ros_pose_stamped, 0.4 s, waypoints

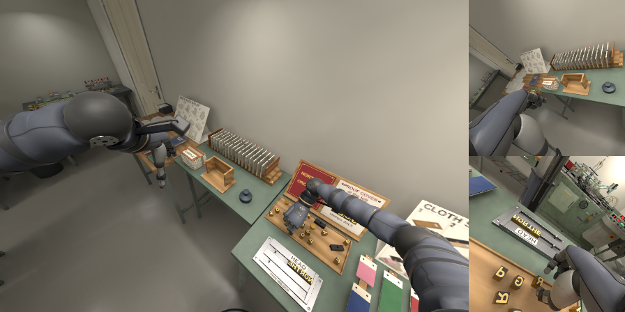R 433 -305 912, -1 0 -100, -62 79 1, 15, tips 15 26 124, 15 68 125, 6 44 74, -10 40 66, -22 40 59. L 458 144 1320, 0 0 -100, -100 0 0, 96, tips 15 12 123, 21 -106 124, 4 -106 125, -13 -107 122, -28 -104 102. Base. Camera 135 -8 1617, 76 -7 -65, -10 -100 0
right_pose: {position: {x: 0.4331, y: -0.3054, z: 0.9118}, orientation: {x: 0.327, y: -0.945, z: -0.002, w: 0.002}}
right_gripper: {position: 0.0147}
right_thumb: {thumb_x: 0.0150, thumb_y: 0.0260, thumb_z: 0.1240}
right_index: {index_x: 0.0152, index_y: 0.0679, index_z: 0.1251}
right_middle: {middle_x: 0.0062, middle_y: 0.0436, middle_z: 0.0739}
right_ring: {ring_x: -0.0101, ring_y: 0.0402, ring_z: 0.0661}
right_little: {little_x: -0.0217, little_y: 0.0396, little_z: 0.0590}
left_pose: {position: {x: 0.4580, y: 0.1438, z: 1.3195}, orientation: {x: 0.707, y: -0.707, z: 0.000, w: 0.000}}
left_gripper: {position: 0.0960}
left_thumb: {thumb_x: 0.0151, thumb_y: 0.0120, thumb_z: 0.1231}
left_index: {index_x: 0.0211, index_y: -0.1057, index_z: 0.1242}
left_middle: {middle_x: 0.0040, middle_y: -0.1062, middle_z: 0.1253}
left_ring: {ring_x: -0.0125, ring_y: -0.1069, ring_z: 0.1215}
left_little: {little_x: -0.0281, little_y: -0.1044, little_z: 0.1022}
base: {forward: 0.0000, left: 0.0000, turn_left: 0.000}

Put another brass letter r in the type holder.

right_pose: {position: {x: 0.4323, y: -0.3041, z: 0.8907}, orientation: {x: 0.332, y: -0.943, z: 0.001, w: -0.003}}
right_gripper: {position: 0.0150}
right_thumb: {thumb_x: 0.0150, thumb_y: 0.0274, thumb_z: 0.1240}
right_index: {index_x: 0.0151, index_y: 0.0668, index_z: 0.1250}
right_middle: {middle_x: 0.0061, middle_y: 0.0438, middle_z: 0.0734}
right_ring: {ring_x: -0.0101, ring_y: 0.0398, ring_z: 0.0658}
right_little: {little_x: -0.0210, little_y: 0.0396, little_z: 0.0585}
left_pose: {position: {x: 0.4579, y: 0.1438, z: 1.3197}, orientation: {x: 0.707, y: -0.707, z: 0.000, w: 0.000}}
